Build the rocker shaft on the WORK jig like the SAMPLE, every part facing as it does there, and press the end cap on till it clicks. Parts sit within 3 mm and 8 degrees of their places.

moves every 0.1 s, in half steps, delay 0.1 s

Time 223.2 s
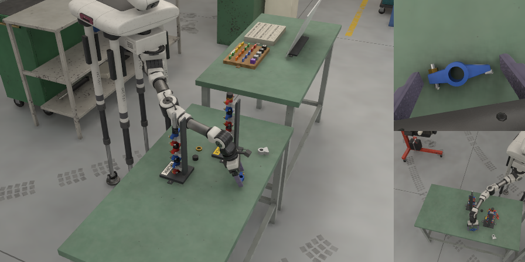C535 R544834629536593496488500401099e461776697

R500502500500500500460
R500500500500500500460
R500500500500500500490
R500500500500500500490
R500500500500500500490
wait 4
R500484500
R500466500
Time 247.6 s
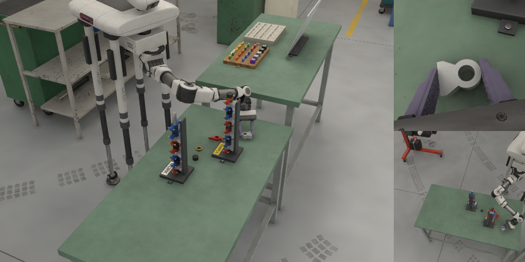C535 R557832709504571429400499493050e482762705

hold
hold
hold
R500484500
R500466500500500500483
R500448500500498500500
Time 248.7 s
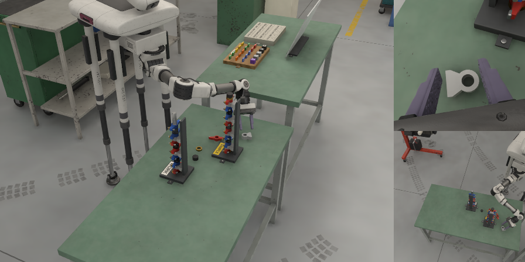C535 R557821709509572431401499486048e477755703

R490490502509464502500
R490492502510462504500
R490494502512460505500
R492496500513460507500
R493496502513462507500
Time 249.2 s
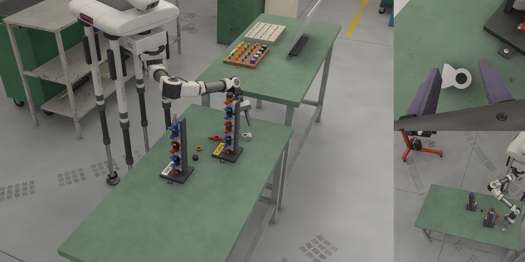C535 R554818710527578443410499457048e463751698

R493498502514462508500
R494500503512462508500
R496500502509462508500
R496500502507462507500
R494500500504460504500
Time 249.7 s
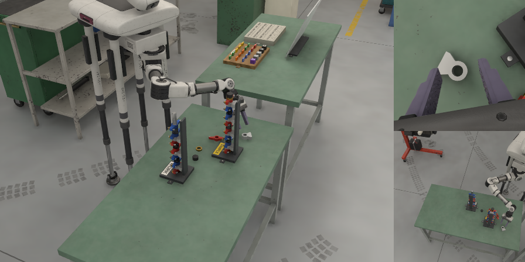C535 R553818710537585462429500429048e450751695

R494500500500460500500e457498496
R497502503497460494500
R497500503495460490500
R497500503495462487500
R497500503494464483500
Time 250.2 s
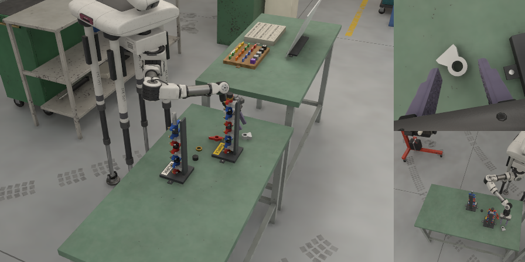C535 R552818711549584477457500410048e439751694

R499502501494466480500
R499504501495470482500
R500506503497476483500
R509522502498482485500
R516538501500488489500
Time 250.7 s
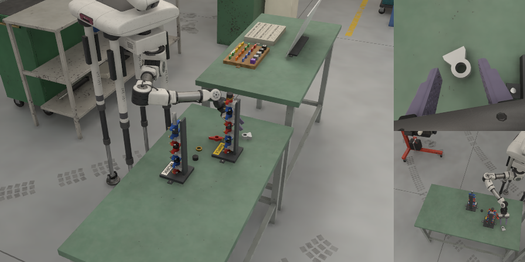C535 R551818711566575489484500401048e427757694

R518542498500492494500
R515532498e515518498
R508518500
hold
hold
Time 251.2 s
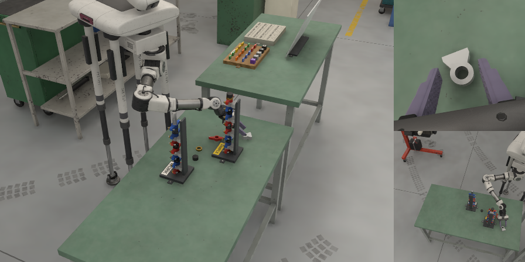C535 R555826711570571493490500400048e428764693

hold
R504512498
R510526498500502500500
R508534500
R503530500500500500460
R500518500500500500460
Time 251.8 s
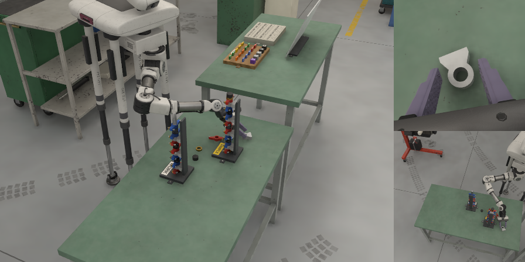C535 R556830711570571493489500401048e430768693

R500508500500500500460
R500502500500500500460
R500502500
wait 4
R500486500
R499468499
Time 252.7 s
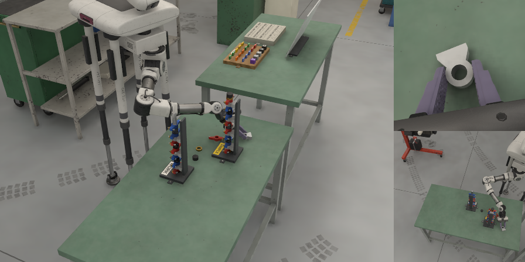C535 R556832711570571493490500401033e430770693

R494442500500502500500e493456499
R484428499500506500500
R463420496500514500500
R443420491500522500500
R426420489500528500500e435452514
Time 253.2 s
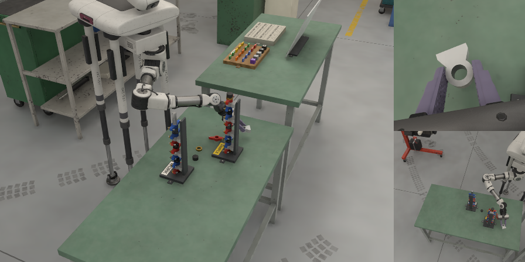C535 R553819711569571490485500401033e426761693

R419420488500530500500e429448518
R416418485500532500500e424448523
R416418482500532500500e425444528
R416418479500530500500
R416418476500528500500
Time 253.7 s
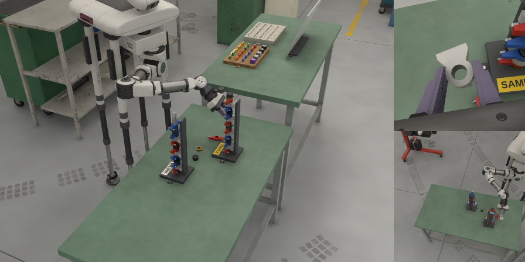C535 R533798707565571472460500408033e409749699

R417418472500528500500
R418418465500528500500
R421418459500524500500
R425420455500522500500
R429422445500518500500
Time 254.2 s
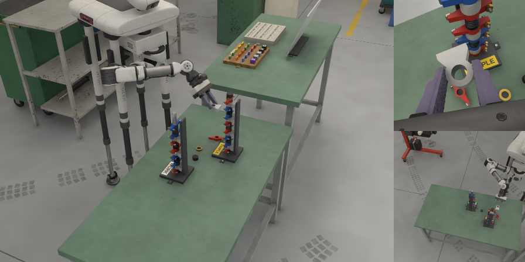C535 R512778700556571458440500420033e390738710

R435426437500514500500
R436430430
R438434426500504500500
R436438422500500500500
R436440422500498500500
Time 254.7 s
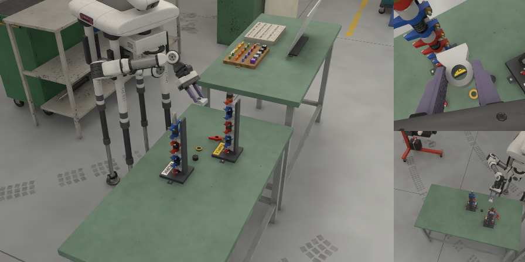C535 R496760684552571453432500426033e377737720

R436442422500494500500
R436444422500492500500
R438448423499490499500
R439456425499488499500
R448470424497490500500
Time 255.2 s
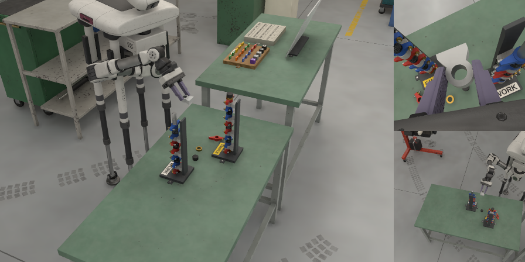C535 R479746664554571456436501423033e373742723

R459484424499492501500
R472500428
R480508433500498500500
R487512447
R491510462
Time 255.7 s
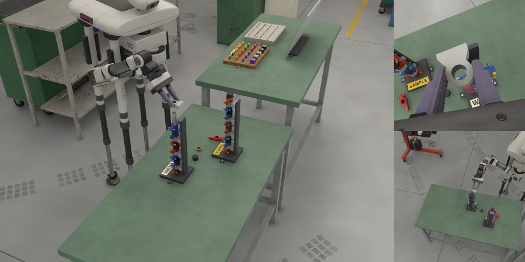C535 R470743646557571459441500419033e375745719

R495506482
R498500493
hold
hold
hold
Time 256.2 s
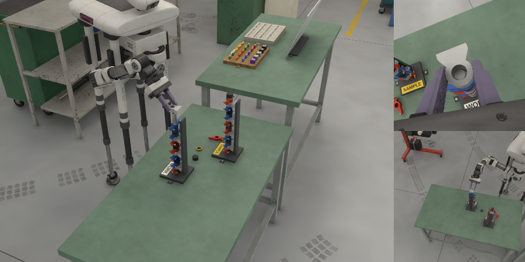C535 R468744641557571459441500419033e377746717

R506504500
R510508498
R508512500
R503514500
R500516500
R500522500
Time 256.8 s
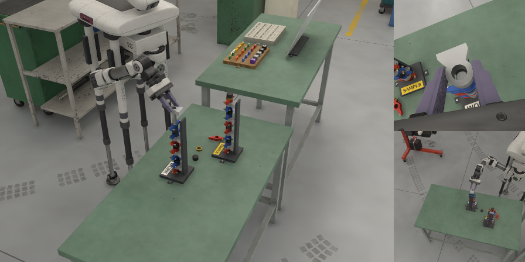C535 R470746641557571459441500419033e377747717

R500540500
R500556500
R500560500
R500550500
R500532500
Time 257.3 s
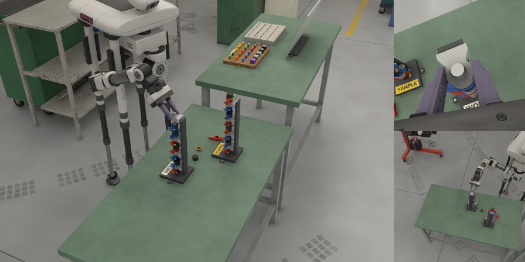C535 R470756641557571459441500419032e375753718

R500516500500500500510
R500506500500500500508
R500504500
hold
hold
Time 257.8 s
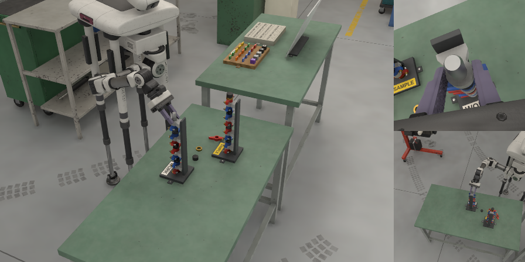C535 R470761641557571459441500419032e374756718

hold
hold
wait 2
R499484501
R492472506
R475468518
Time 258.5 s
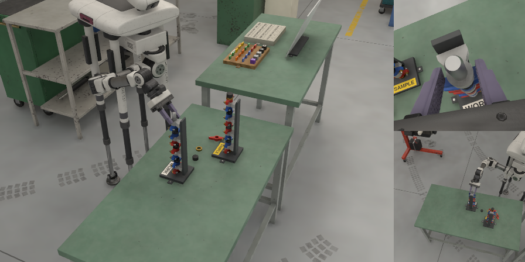C535 R470759641557571459441500419040e374755718

R457478529500500500504
R448488539
R448496544501498501500
R468512547505496507500
R492526547509492514500
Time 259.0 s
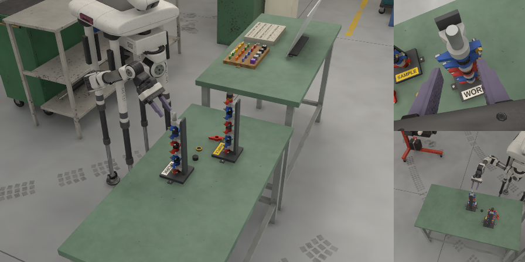C535 R459756650557572460442500419044e367755725

R519544553514488521500
R532558562517484526500
R542572572517480529500
R550578579517478529500
R551582580515478525500
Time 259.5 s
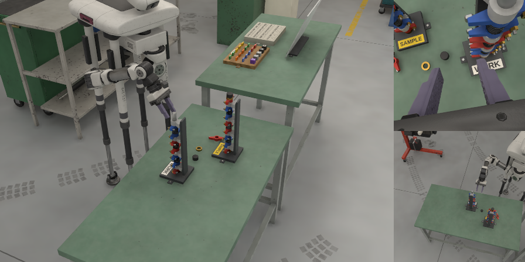C535 R465769665545586475453500412044e368752725

R554582577511478521500
R557580574505478510500
R564578570500478500500
R570576565497476489500
R577574561497474483500
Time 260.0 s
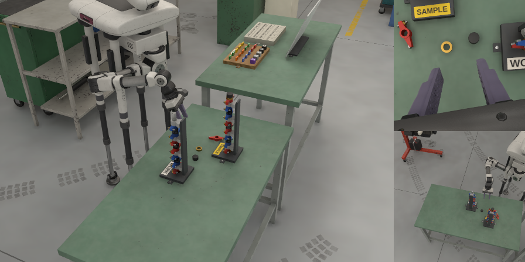C535 R480789684540591488470500404044e373754719

R582572559496474477500
R584570559496474477500
R587570559496474475500
R590568556498474473500
R586568552500474473500
